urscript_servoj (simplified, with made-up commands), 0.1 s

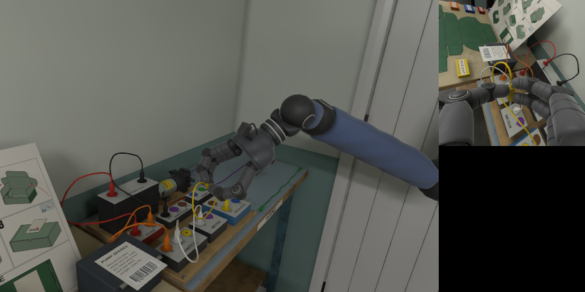R joints 12 6 -12 106 -39 -62 100, 841 -30 999, 67 33 -66, 63 -73 27, 3, tips 0 -15 158, 15 9 160, -15 13 160. Torso joints 932. Base. Camera 742 553 1304, 13 -94 -33, -98 -16 8
servoj([0.2108, 0.1095, -0.2154, 1.8505, -0.6727, -1.0812, 1.7483])
rq_move(249)
set_thumb([0.000, -0.015, 0.158])
set_index([0.015, 0.009, 0.160])
set_middle([-0.015, 0.013, 0.160])
set_torso([0.932])
set_base([0.000, 0.000, 0.0000])

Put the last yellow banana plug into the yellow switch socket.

servoj([0.2323, 0.0899, -0.1341, 1.6969, -0.7725, -0.8729, 1.7550])
rq_move(255)
set_thumb([0.000, -0.010, 0.155])
set_index([0.015, 0.003, 0.157])
set_middle([-0.015, 0.008, 0.157])
